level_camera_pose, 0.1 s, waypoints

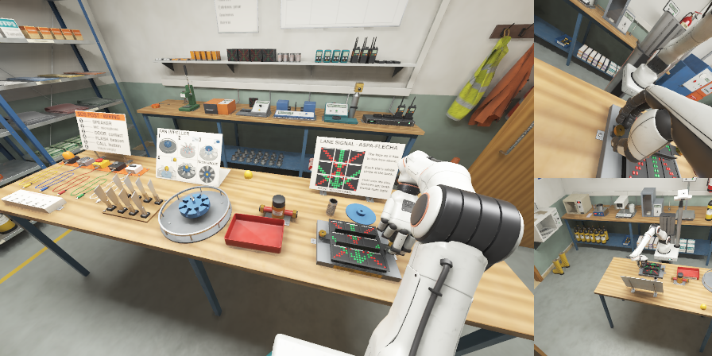R 464 582 385, -3 100 -4, -47 -5 -88, 32, tips 23 41 176, 34 94 178, 8 94 177, -14 59 81, -31 59 73. Base. Camera 656, 0 59 81, 100 0 0
R616645346497600496453495412032t500500500i500500500m500500500r500500500l500500500 B500500500

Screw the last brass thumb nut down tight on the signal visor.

R616645346501600494519494402041t499494500i499505500m500503500r500499506l501497510
